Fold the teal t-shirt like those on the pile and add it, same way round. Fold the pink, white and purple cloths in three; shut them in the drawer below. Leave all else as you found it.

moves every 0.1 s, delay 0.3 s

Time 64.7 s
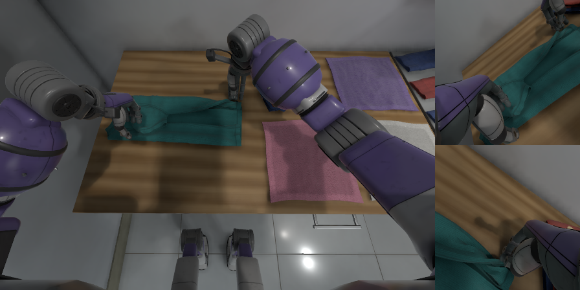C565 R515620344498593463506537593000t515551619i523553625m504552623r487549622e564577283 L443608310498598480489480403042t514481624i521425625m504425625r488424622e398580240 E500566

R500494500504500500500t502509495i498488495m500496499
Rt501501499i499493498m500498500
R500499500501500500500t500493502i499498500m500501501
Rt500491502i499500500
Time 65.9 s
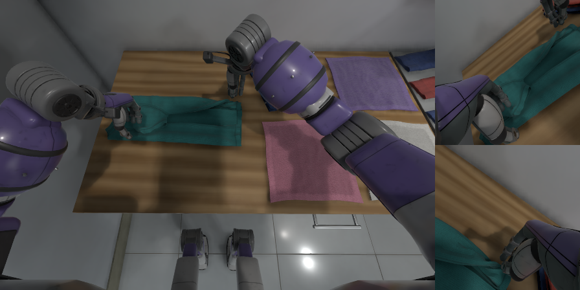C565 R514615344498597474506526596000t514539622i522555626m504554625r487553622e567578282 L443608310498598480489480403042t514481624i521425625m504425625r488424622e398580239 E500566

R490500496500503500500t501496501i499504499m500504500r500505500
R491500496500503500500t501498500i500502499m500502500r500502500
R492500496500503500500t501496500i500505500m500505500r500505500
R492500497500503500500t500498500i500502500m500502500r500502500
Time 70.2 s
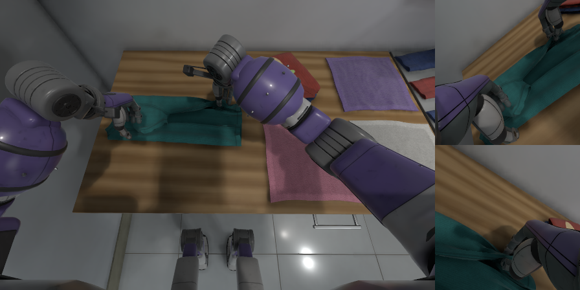C565 R504621339495597475518525595000t517544621i520559625m504558624r487555622e561581281 L443608310498598480489480403042t514481624i521425625m504425625r488424622e398580240 E500566

Rr500499500
hold
Rt502522489r500499500
Ri499481492r500499500
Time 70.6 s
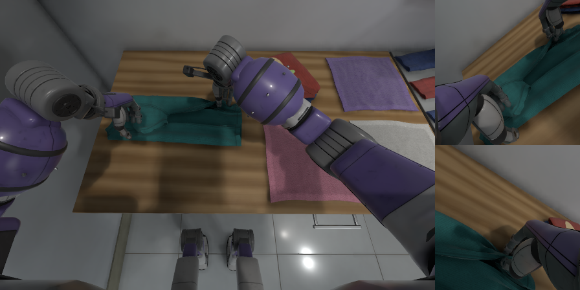C565 R504621339495597475518525595000t517544622i521559625m505556625r487553622e561581281 L443608310498598480489480403042t514481624i521425625m504425625r488424622e398580240 E500566

Rm500492496
hold
Ri496482493r500499500
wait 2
Ri498481492
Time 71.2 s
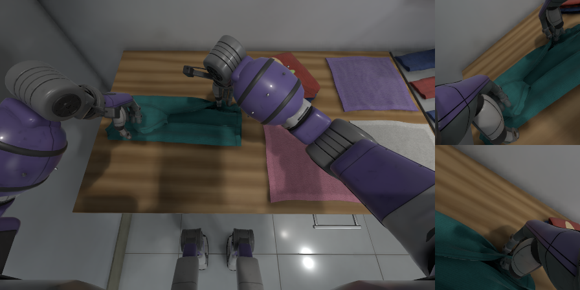C565 R504621339495597475518525595000t518545622i524558625m504555624r487552622e561581281 L443608310498598480489480403042t514481624i521425625m504425625r488424622e398580240 E500566

hold
R500498500502499500500t502523489
R500495500505499499500
R500493500507499499500
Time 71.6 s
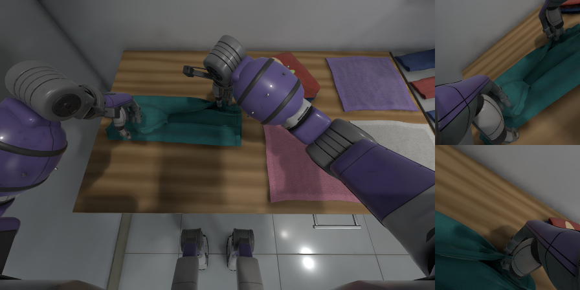C565 R504621339495597475518525595000t517544622i522558626m504555624r487552622e561581281 L443608310498598480489480403042t514481624i521425625m504425625r488424622e398580240 E500566

R500492501508499499500r500499500
R501492501509499499500i495481492m501492497
R501491501510498499500
R500490500510498499500
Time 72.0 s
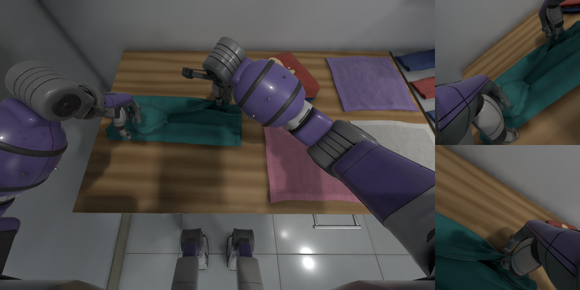C565 R504620339497598481517520597000t518545622i525558626m504555624r487552622e562581280 L443608310498598480489480403042t514481624i521425625m504425625r488424622e398580240 E500566

R500490501510498498500t502523488
R500490501511498498500e508498499
R500490501511498499500
R501490502511499499500i499480491
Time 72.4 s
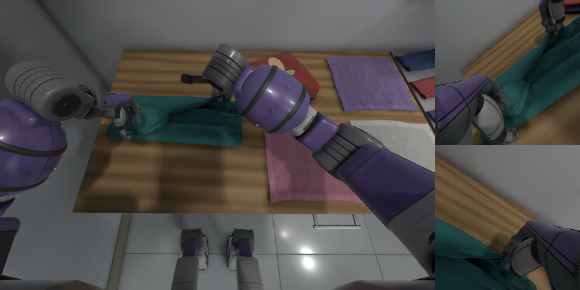C565 R504616340498600494515506599000t516545622i521559626m505555625r487551622e565582279 L443608310498598480489480403042t514481624i521425625m504425625r488424622e398580240 E500566

R501492501510499499500
R500491501510498499500m500492496
R500492501509498499500t502523488i495481492
R500494501507499499500
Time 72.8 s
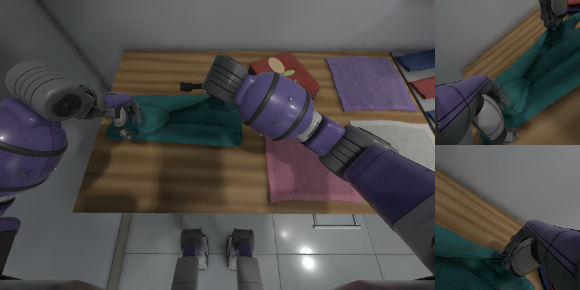C565 R505612341501600510512490599000t516545622i522558626m505555625r487551622e568582278 L443608310498598480489480403042t514481624i521425625m504425625r488424622e398580239 E500566

R500495500506499499500
R500497500
hold
hold
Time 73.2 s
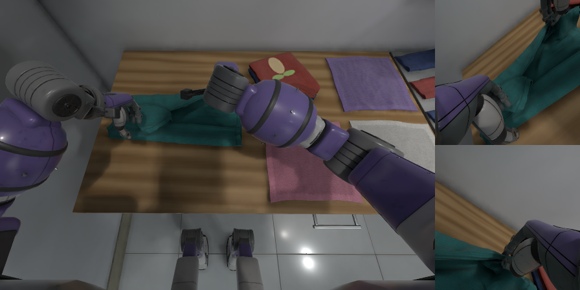C565 R505608342502597523510477597000t515546622i519558626m504555625r487551622e570582276 L443608310498598480489480403042t514481624i521425625m504425625r488424622e398580239 E500566

hold
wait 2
R500500496502502499500
R500500492505504499500
R500501489506505499500
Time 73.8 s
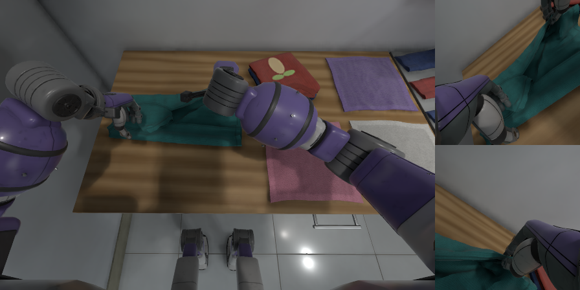C565 R505608342502597526509474596000t515546622i518559626m504555625r487551622e570582276 L443608310498598480489480403042t514481624i521425625m504425625r488424622e398580240 E500566

R500502488507505499500
R500502487508505498500
R500503486508506498500e495506494
R499503487509507498500
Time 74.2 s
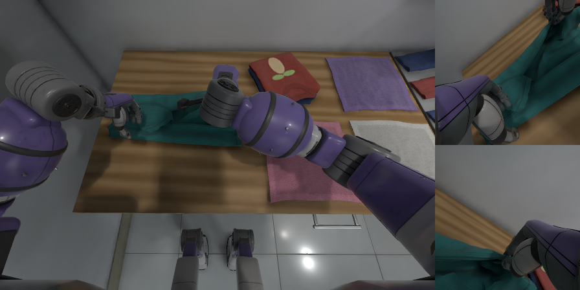C565 R505608339505595532514468594000t515545622i518559626m504555625r487551622e569584274 L443608310498598480489480403042t514481624i521425625m504425625r488424622e398580240 E500566

R499505489509507498500
R499505491509508498500
R500505493509507498500
R500506495508505498500
